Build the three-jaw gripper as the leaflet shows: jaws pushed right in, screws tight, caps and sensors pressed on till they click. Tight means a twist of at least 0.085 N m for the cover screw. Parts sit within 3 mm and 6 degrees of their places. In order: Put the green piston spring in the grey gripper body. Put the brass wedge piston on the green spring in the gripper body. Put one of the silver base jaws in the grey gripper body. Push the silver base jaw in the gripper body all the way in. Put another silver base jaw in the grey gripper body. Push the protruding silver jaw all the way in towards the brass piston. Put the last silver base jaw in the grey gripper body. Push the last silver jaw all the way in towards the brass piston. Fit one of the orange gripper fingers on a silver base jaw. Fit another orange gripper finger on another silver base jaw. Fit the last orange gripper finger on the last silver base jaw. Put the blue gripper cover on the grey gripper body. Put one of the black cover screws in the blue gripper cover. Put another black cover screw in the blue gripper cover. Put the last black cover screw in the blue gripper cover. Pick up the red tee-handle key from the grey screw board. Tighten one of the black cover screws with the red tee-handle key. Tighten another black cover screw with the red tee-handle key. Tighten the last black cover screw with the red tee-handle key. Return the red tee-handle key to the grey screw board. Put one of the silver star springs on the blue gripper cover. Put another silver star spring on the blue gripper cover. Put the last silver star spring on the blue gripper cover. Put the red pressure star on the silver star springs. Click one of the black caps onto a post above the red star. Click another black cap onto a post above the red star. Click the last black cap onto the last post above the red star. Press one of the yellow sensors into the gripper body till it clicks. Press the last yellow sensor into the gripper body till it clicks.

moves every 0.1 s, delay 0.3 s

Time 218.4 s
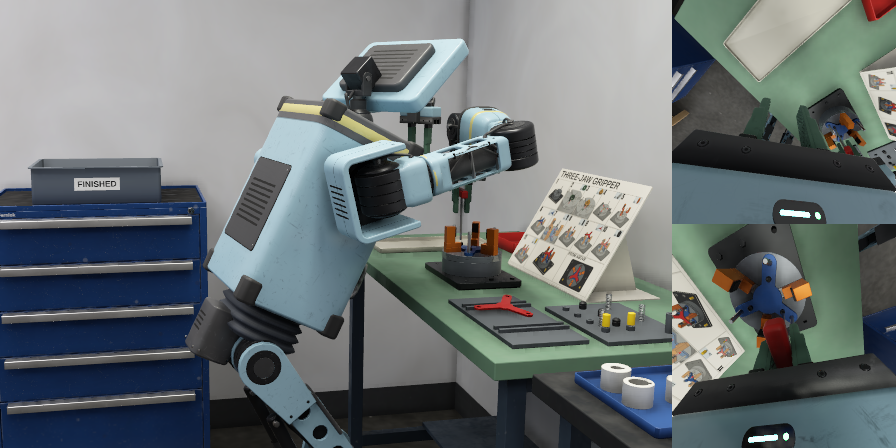C510 R581582776499600500403499474017e598534701 L562549843500600500577500436038e494527862

R501500500500446500500
R501500500500446500500e500502502
R501500500500445500500
R501500500500445500500
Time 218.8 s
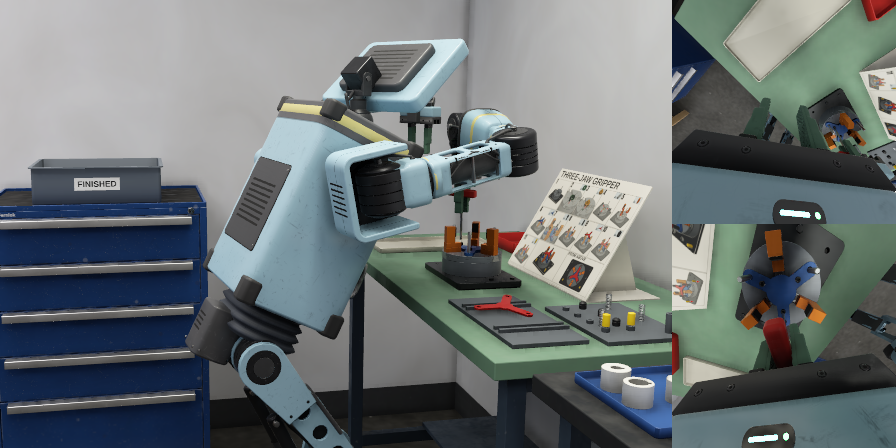C510 R582582776499600500453500411017e598537701 L562549843500600500577500436038e494527862

R501500500500446500500
R500500500500446500500
R500500500500445500500
R501500501500447500500
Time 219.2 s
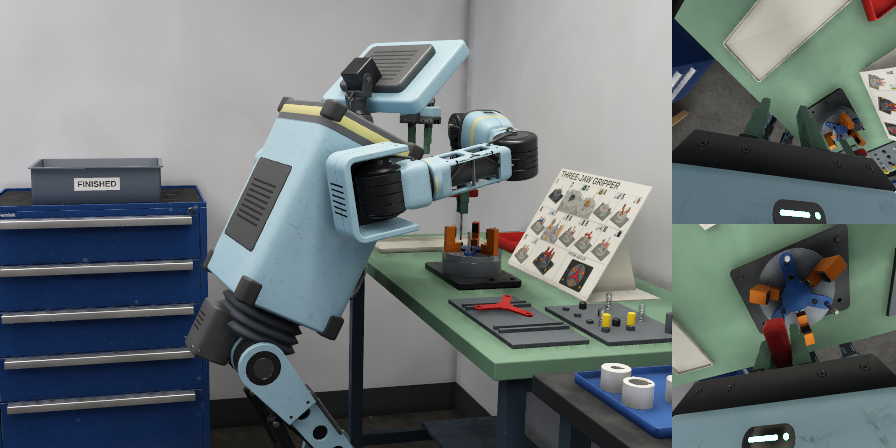C510 R582582776499600500533500406017e599539701 L562549843500600500577500436038e494527862

R501500501500456500500
R500500500500466499500
R499503500500481499500
R500506500
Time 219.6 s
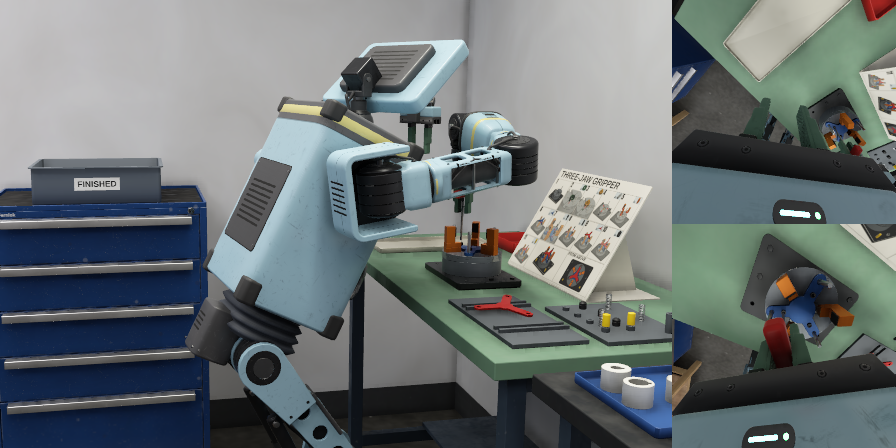C510 R582582776499600500590501457017e599541702 L562549843500600500577500436038e494527862

R500507500
R500506500500504500500e500497499
R500503500500524500500e499485497
R500502500500547500500
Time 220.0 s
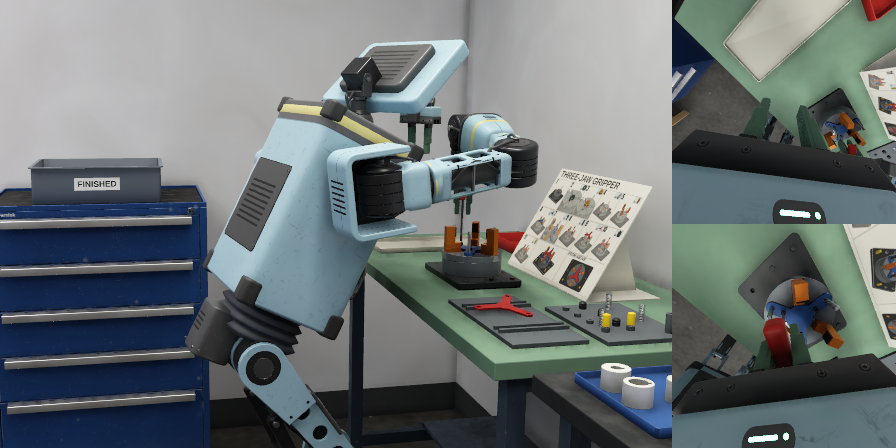C510 R582583776500600500598500479017e599542702 L562549843500600500577500436038e494527862

R500502499500557500500
R500502499500559500500e499492499
R499501499500560500500
R499501499500560500500
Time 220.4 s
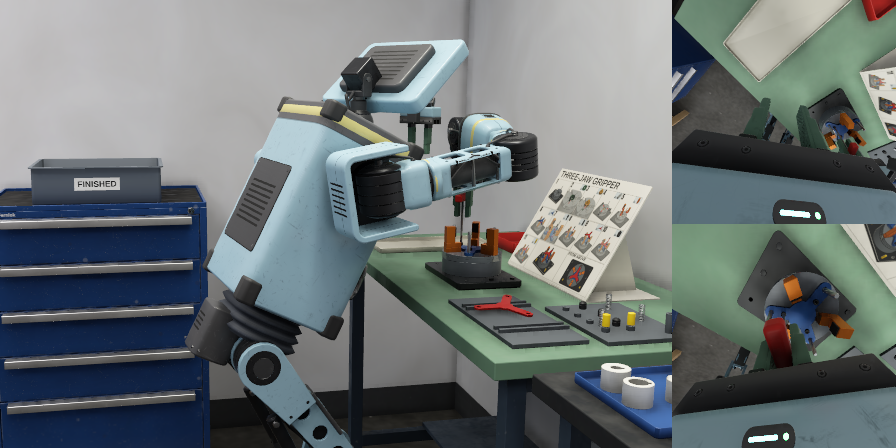C510 R582584776500600500584500446017e599538701 L562549843500600500577500436038e495527862

R499501500500559500500
R499501500500559501500
R499501501500559500500e498492499
R498501501501559500500
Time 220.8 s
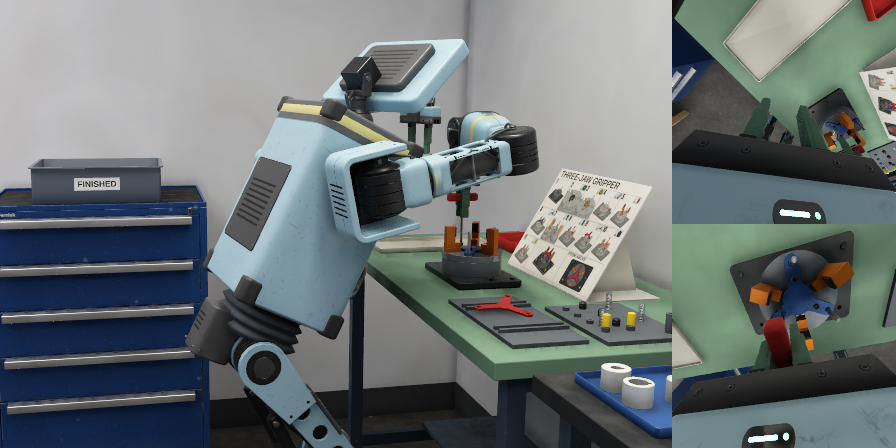C510 R582584776500600500511500401017e598535701 L562549843500600500577500436038e494527862

R498501501501559500500
R499501501501559500500e497490500
R499501501500559501500
R499501501500559501500
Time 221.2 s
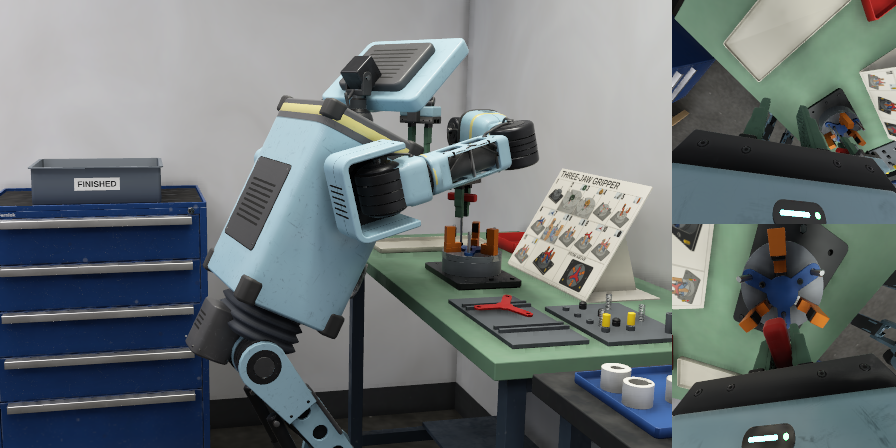C510 R582584776500600499430500428017e597532701 L562549843500600500577500436038e494527862

R499501502500559500500
R500501502501559500500e495487500
R500501502501558500500
R500501501501558500500
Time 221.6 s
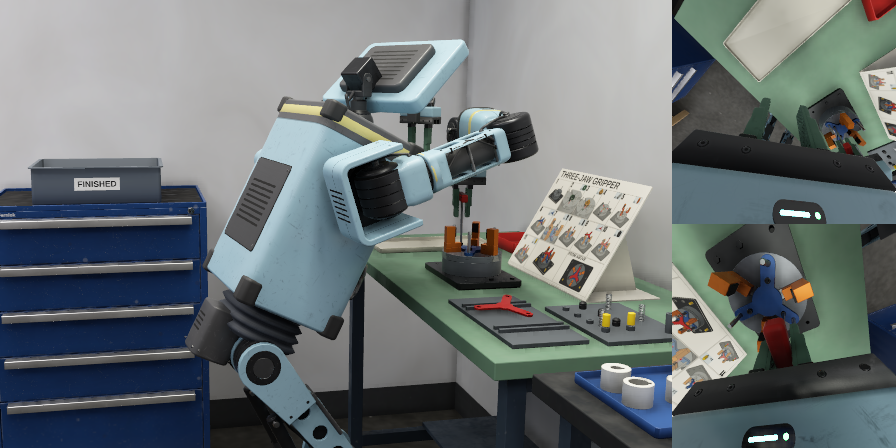C510 R582584776500600499402500520017e596527701 L562549843500600500577500436038e494527862

R500501501500559500500
R500501501500560500500
R500501501501559500500
R500501501501559500500e492485500
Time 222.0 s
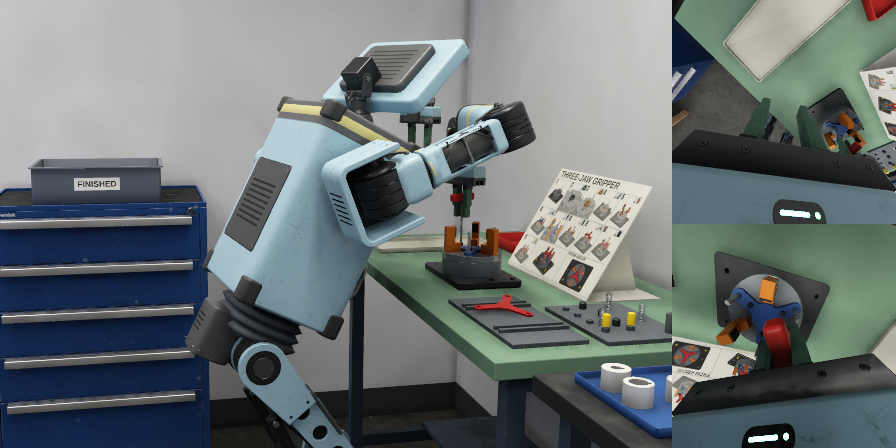C510 R582585777500600499443500582017e594522701 L562549843500600500577500436038e494527862

R501501501501559500500
R501501501500555500500
R501500501500534500500
R500500501501512500500
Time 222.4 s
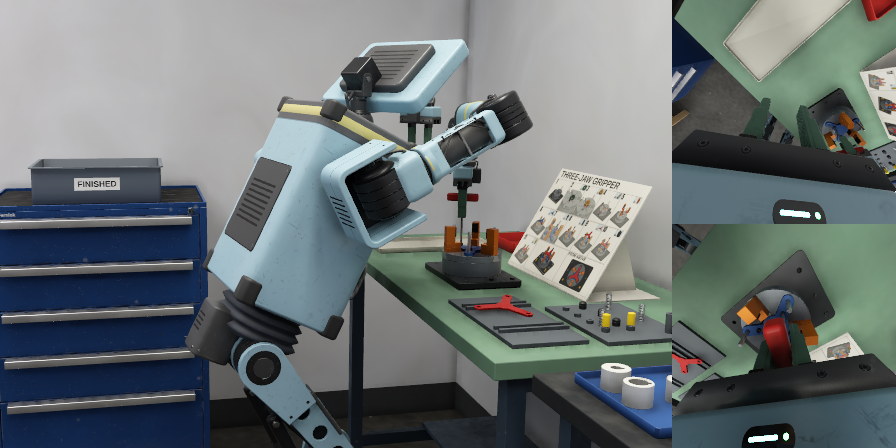C510 R582585777500600499528501596017e591517701 L562549843500600500577500436038e494527862

R500500500501502500500
hold
hold
R500495501500497500500
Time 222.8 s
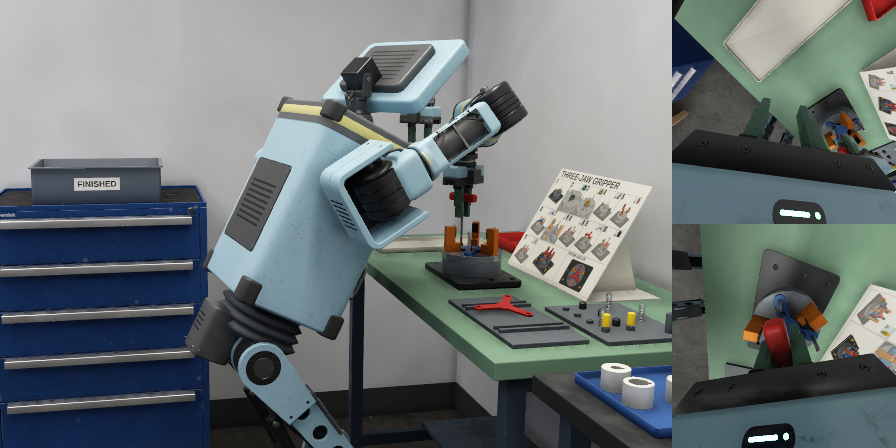C510 R582585777500600499573501568017e589513702 L562549843500600500577500436038e494527862

R500491501500493500500
R500492501501489500500
R500497500500483500500
R500499500500468500500
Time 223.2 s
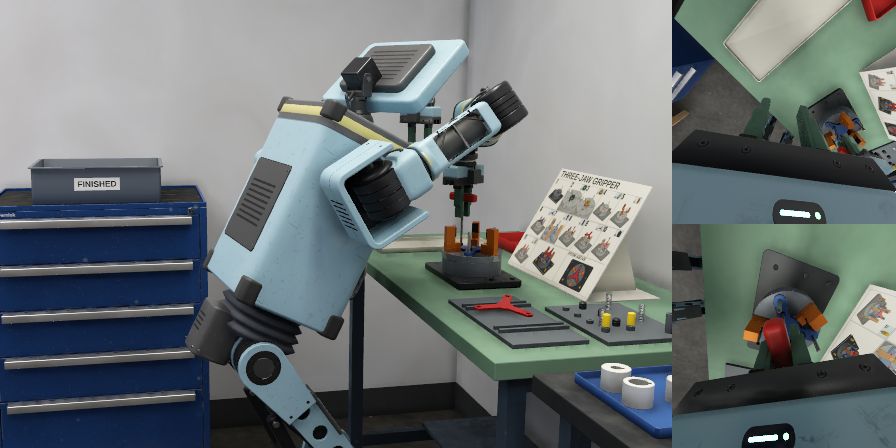C510 R582583777500600499571501571017e588513701 L562549843500600500577500436038e494527862

R500500500500454500500
R499500500500447500500
R499500500500446500500
R499500500500446500500
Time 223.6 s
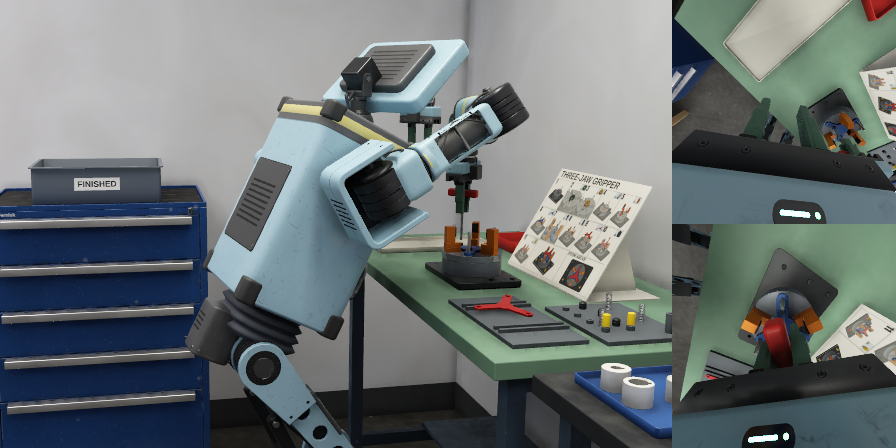C510 R582582777500600500540500592017e591516701 L562549843500600500577500436038e494527862

R499501500500446500500e504509501
R499500499500446500500
R499500499500445500500
R500500499500445500500
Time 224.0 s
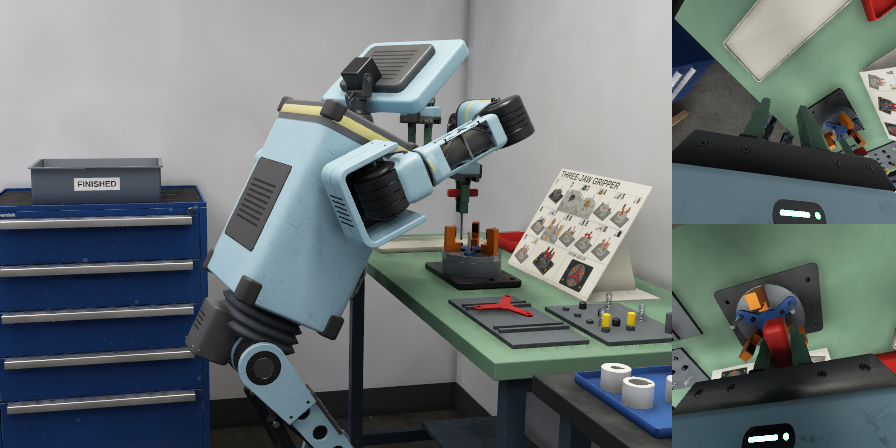C510 R582582777499600500470500595017e593521700 L562549843500600500577500436038e494527862

R500501500500445500500
R500500500500446500500
R500500499500446500500
R500500499500446500500
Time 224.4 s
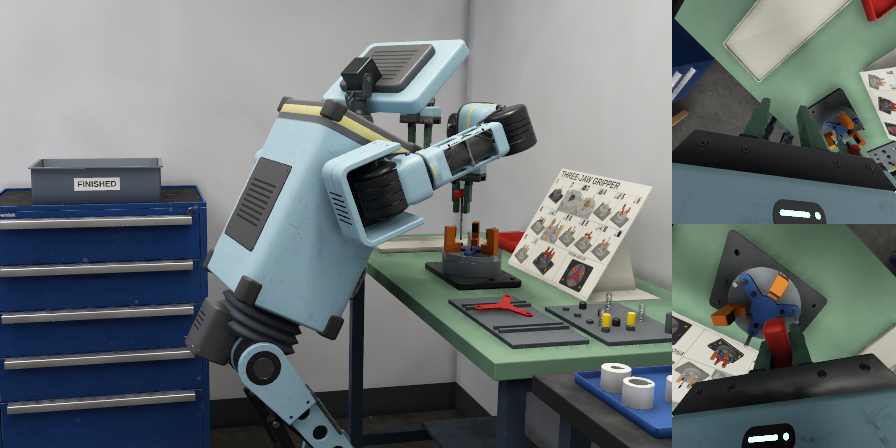C510 R581582777499600500406499534017e596526701 L562549843500600500577500436038e494527862

R500500499500445500500e502506500
R500500499500445500500
R501500499500446500500
R501500499500446500500
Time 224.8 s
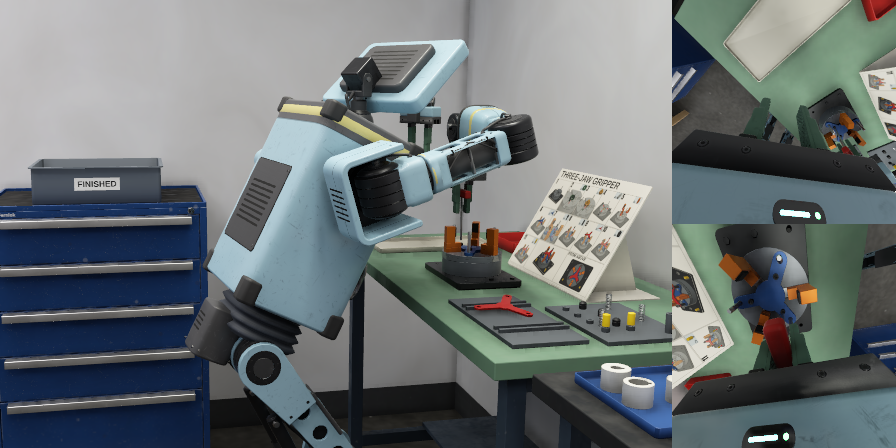C510 R581582776499600500411499455017e597530701 L562549843500600500577500436038e494527862

R501500499500446500500
R501500500500445500500
R501501500500445500500
R501500500500446500500
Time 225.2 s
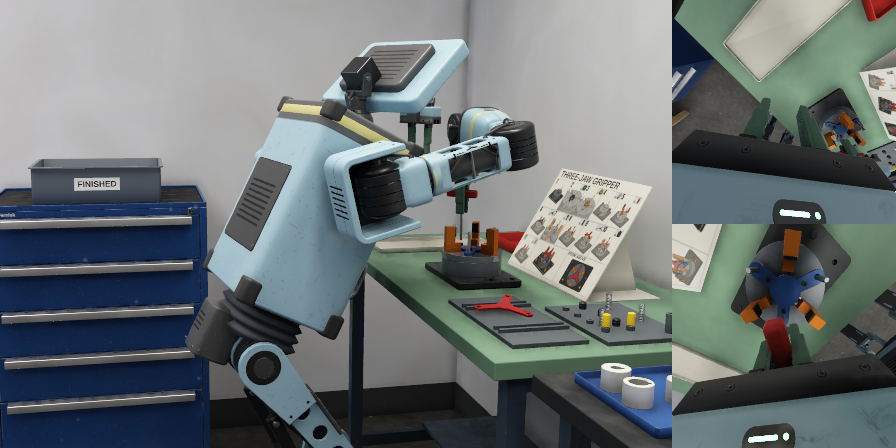C510 R582582776499600500472500404017e598534701 L562549843500600500577500436038e494527862

R500500500500446500500e500503502
R500500501500445500500
R501500501500447500500
R501500501499455500500
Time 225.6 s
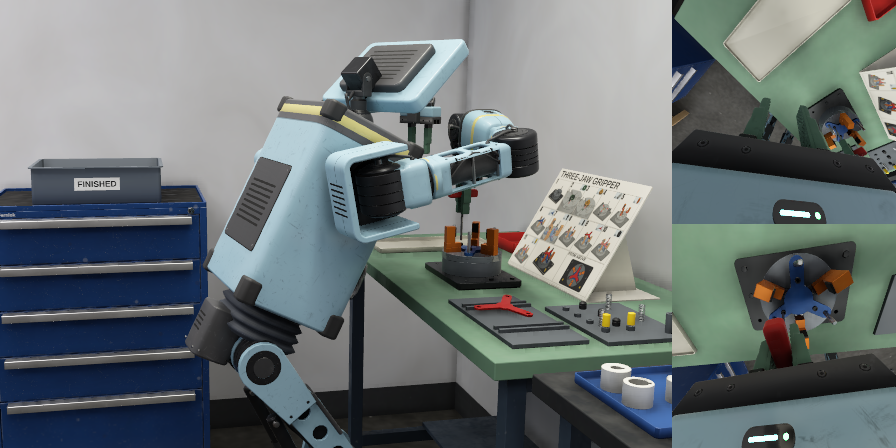C510 R582582776499600500551500414017e599537701 L562549843500600500577500436038e494527862

R500500501500466500500
R499503500500482500500
R500506500500494499500
R500507500
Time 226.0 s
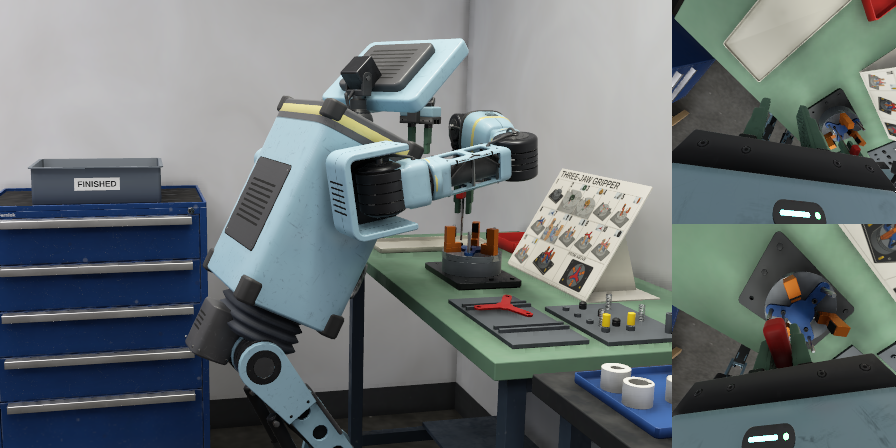C510 R582582776499600499595501469017e599539702 L562549843500600500577500436038e494527862

R500506500500504500500
R500504500500525500500
R500502499500547500500
R500502499500557500500e500494498
